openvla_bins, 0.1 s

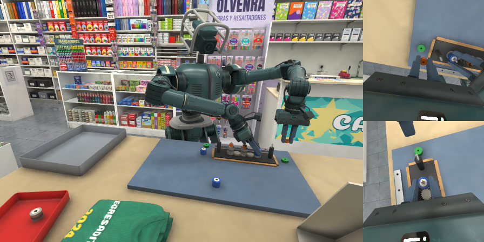R 324 122 801, 62 77 14, -21 33 -92, 27. L 428 76 763, 0 94 35, -98 -8 19, 17. Base. Camera 454, 1 -94 -35

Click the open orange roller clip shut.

128 128 128 128 128 128 98 128 128 128 128 128 128 0 128 128 128
